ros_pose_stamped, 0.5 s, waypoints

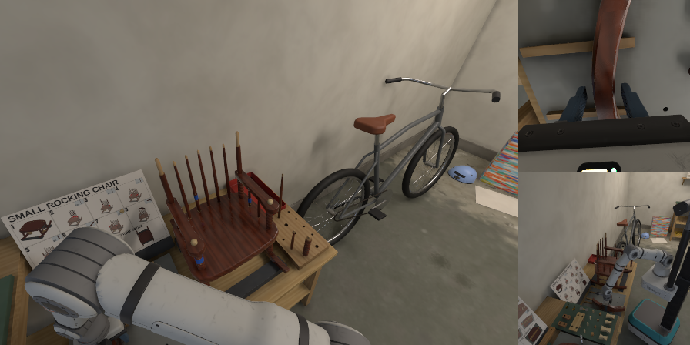R 294 518 61, 0 0 -100, 40 -92 0, 50. Base. Camera 7 133 907, 75 -16 -64, -20 -98 0
pose: {position: {x: 0.2936, y: 0.5182, z: 0.0608}, orientation: {x: -0.979, y: -0.202, z: -0.002, w: 0.001}}
gripper: {position: 0.0504}
base: {forward: 0.0000, left: 0.0000, turn_left: 0.000}

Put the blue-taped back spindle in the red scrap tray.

pose: {position: {x: 0.3078, y: 0.5057, z: 0.1459}, orientation: {x: -0.992, y: -0.119, z: 0.028, w: 0.040}}
gripper: {position: 0.0264}
base: {forward: -0.0001, left: 0.0000, turn_left: 0.000}
